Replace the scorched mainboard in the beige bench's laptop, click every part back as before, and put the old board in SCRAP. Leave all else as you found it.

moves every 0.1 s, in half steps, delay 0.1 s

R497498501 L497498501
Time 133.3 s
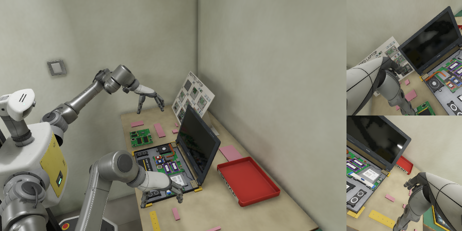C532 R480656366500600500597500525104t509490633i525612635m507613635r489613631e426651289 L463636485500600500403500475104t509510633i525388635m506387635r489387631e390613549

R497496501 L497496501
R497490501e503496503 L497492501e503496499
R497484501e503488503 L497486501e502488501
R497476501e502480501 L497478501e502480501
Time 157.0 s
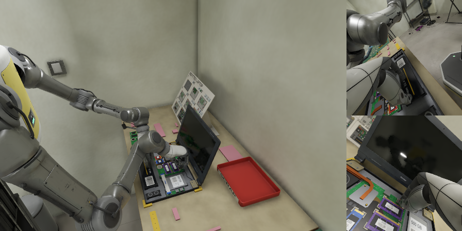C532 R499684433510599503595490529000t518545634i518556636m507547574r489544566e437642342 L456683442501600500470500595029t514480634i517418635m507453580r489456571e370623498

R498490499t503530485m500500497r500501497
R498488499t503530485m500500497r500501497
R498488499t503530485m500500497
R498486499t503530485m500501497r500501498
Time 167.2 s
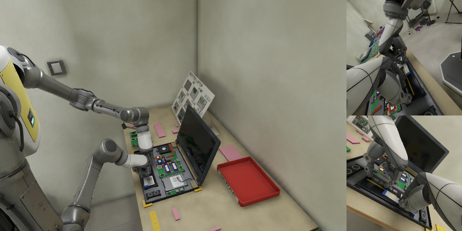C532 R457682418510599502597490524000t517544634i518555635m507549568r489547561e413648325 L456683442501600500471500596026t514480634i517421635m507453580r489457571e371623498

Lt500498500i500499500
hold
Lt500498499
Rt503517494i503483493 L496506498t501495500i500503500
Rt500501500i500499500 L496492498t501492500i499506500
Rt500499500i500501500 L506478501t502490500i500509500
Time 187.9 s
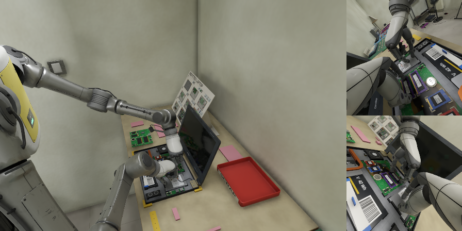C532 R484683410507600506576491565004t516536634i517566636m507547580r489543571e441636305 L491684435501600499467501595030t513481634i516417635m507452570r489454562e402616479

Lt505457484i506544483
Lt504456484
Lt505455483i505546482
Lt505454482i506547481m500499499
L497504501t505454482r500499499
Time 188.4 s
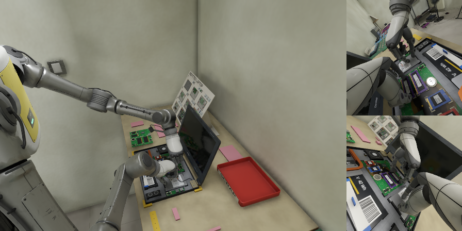C532 R484683410507600506576491565005t516536634i517566636m507547580r489543571e441636305 L491684435501600499466501594029t514480634i517417635m507451568r489454561e402616480

L497502501t505454482
Lt505454482
Rt499493501 L498498499t505454482
Lt505454482
L498496499t505454482
Lt505454482
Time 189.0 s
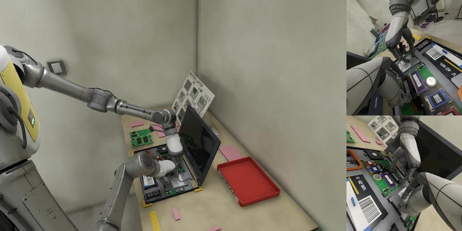C532 R484683410507600506576491565005t516535634i517566636m507547580r489543571e441636305 L491684436501600499467501594030t514479634i517417635m507451568r489453560e402616480

L498494499t505454482
Lt505454482
L498492499t505454482
L497496501t505454482
Rt499494502 Lt505454482
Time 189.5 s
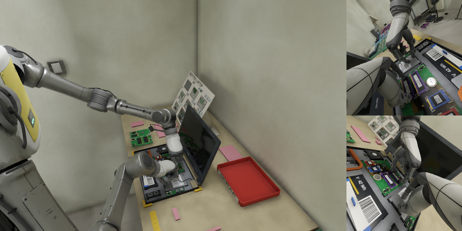C532 R484683410507600506576491565005t516535634i517566636m507547580r489543571e441636305 L491683435501600499467501594030t514479634i517417635m507451568r489453560e402616480

L499498502t505454482
Lt505454482
L499496502t505454482
Lt505454482
L498496499t505454482
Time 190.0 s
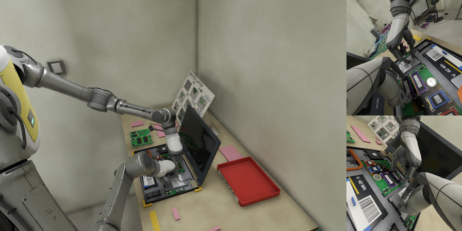C532 R484683410507600506576491565004t516536634i517566636m507547580r489543571e441636305 L491683436501600499467501594030t514479634i517417635m507451568r489453560e402615480

Lt505454482
L499496502t505454482
L499488502t505454482
L499482502t505454482
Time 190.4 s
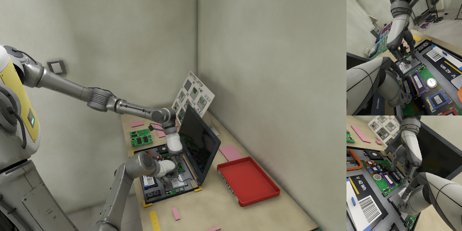C532 R484683410507600506576491565004t516536634i517566636m507547580r489543571e441636305 L490682435501600499467501594030t514479634i517417635m507451568r489453560e402615480

Lt505454482
L498496499t505454482
L498498499t505454482
Rt499493501 Lt505454482
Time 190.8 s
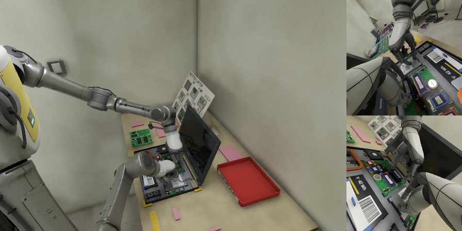C532 R484683410507600506576491565005t516536634i517566636m507547580r489543571e441636305 L490680435501600499467501594030t514479634i517417635m507451568r489453560e402615481

Lt505454482
Lt505454482
L496488505t504461486i505542485m500500499
L491470511t503468491i504534490
L476466533499500502500t502473493i502529492
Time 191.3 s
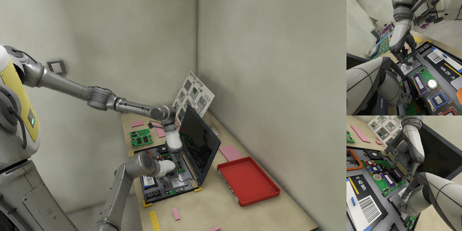C532 R484683410507600506576491565005t516535634i517566636m507547580r489543571e441636305 L490678436501600499467501594030t514480634i518417636m507451568r489453560e401615482

Rt499494501 L456478561498502504500t502477495i501525494
L442492583498502504500t501479495i501523495
Rt499494502 L434498591497502505500t501481496i501521496
L433500593499502506500t501482496i501519496
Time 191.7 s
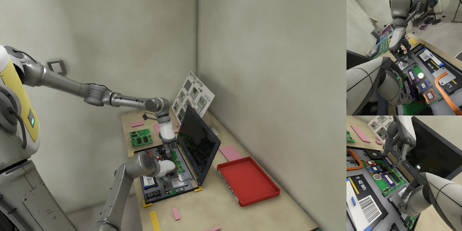C532 R484684410507600506576491565005t516535634i517566636m507547580r489543571e441636305 L481674449500600499468501595030t513481634i518417636m507451567r489453560e394614492

L434500591499502506500t501483497
L434500591497502505500t501483497i501518497e445482552
L433502593497502505500t501484497i501517497
L435500593499502506500t501484497
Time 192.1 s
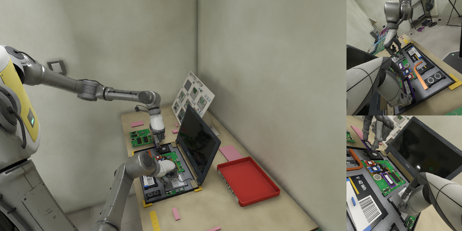C532 R484683410507600506576491565005t516536634i517566636m507547580r489543571e440635305 L465674471496600497469501595031t513481634i517418636m507451567r489453560e377611506

Rt499495501 L436500592499502506500t501484497
L439506584t501484497
L446516574500502504500t501484497i501516497
L462528555t501485497
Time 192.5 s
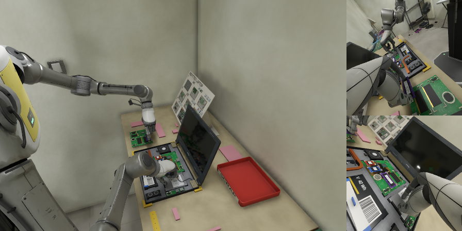C532 R484683410507600506576491565005t516536634i517566636m507547580r489543571e441635305 L452676489493600497470501595031t513481634i517418636m507451567r489453560e367608513

L480536528t501485497
L494532508499500502500t501485497
Rt499495502 Lt501485498
L501502498t501485498
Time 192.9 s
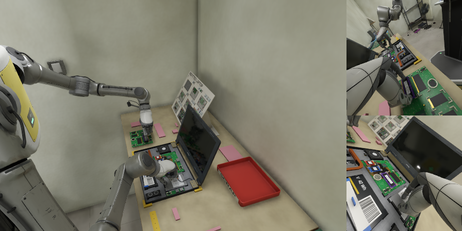C532 R484683410507600506576491565005t516536634i517566636m507547580r489543571e441635305 L449682493492600496471501596031t513482634i516418635m507451567r489453560e366609512

Lt501485498
Lt501484497
L501502498t501484497
Rt499494501 L500506496502502501500t501484497
L501508494t501485497
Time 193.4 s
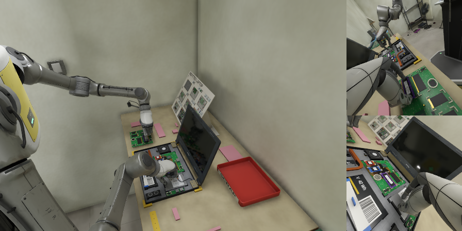C532 R484683410507600506576491565004t516536635i517566636m507547580r489543571e441635305 L449682493492600497471501596031t513482634i516418636m507451567r489453560e367609512

L501508494t501485497
L500508496t501485497
L499506497t501484497
L498506499t501484498
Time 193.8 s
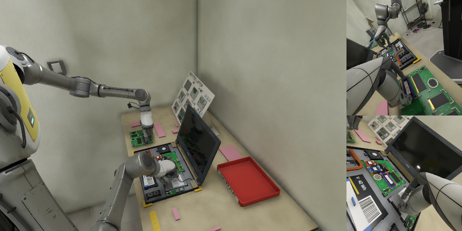C532 R484683410507600506576491565005t516536634i517566636m507547580r489543571e441635305 L450684492492600497471500596031t513482634i516418635m507451567r489453560e367610511

Lt501484498
Lt501484498
Lt501484497
Lt501485497
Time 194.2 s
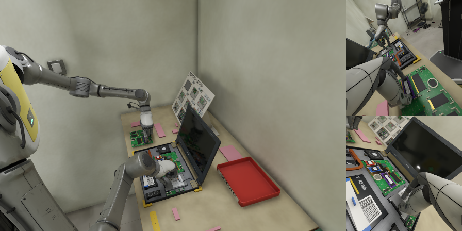C532 R484683410507600506576491565004t516536634i517566636m507547580r489543571e441635305 L449684492492600497471500596031t513481634i516418635m507451567r489453560e367610511

Lt501485497
Lt500487498i501513498m500500501r500501501
Lt500494499i501505499m500501506r500502504
Lt499503500i500496500m500501507r500501506
Lt499506500i500492500m500503509r500503508
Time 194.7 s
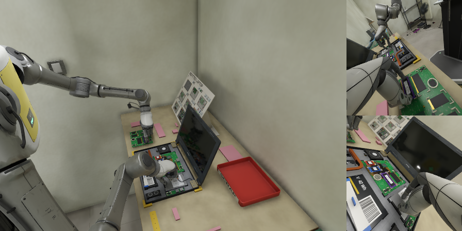C532 R484683410507600506576491565004t516536634i517566636m507547580r489543571e441635305 L449684492492600497471500596031t513482634i517418635m507452572r489455564e367610511

Rt499493501 Lt499507500i500491500m500501508r500502507
Lt499508500i500491500
Lt499508500i500497500
Lt499507500i500501500
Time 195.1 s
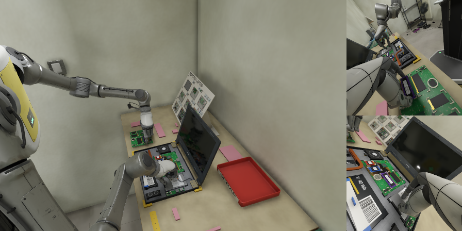C532 R484684410507600506576491565005t516535634i517566636m507547580r489543571e441635305 L449684492491600497471500596040t512487633i517409635m507453580r489457571e367610511

Rt499494502 L499496497
L499486497t500499500
Rt499495502 L501480494t501497500
L505476485
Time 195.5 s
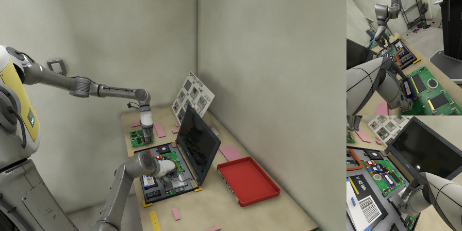C532 R484683410507600506576491565005t516535634i517566636m507547580r489543571e441635305 L449683492491600497471500596043t512491633i517410635m507453580r489457571e367610512

L508476477
L508478473
L506486478
hold
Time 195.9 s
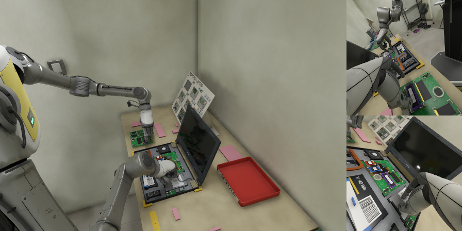C532 R484683410507600506576491565005t516536634i517566636m507547580r489543571e441635305 L451678487491600497471500596041t512489633i517410635m507453580r489457571e367609512

Rt499494501 L502498496
hold
hold
L507486485t500498500i499502500
L517474468501500498500i500504500
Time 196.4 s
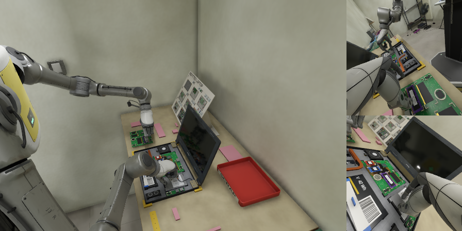C532 R484683410507600506576491565005t516535634i517566636m507547580r489543571e441635305 L451677486491600497471500596041t512489633i516411635m507453580r489457571e367609512

L532478440502500496500t500492500i500509500m500500498r500500498
L545492417502498496500t500499500i500501500m499500500r500500501
L553498403502498496500t500500501i500498500r500500501
L555498400500498496500m500500501
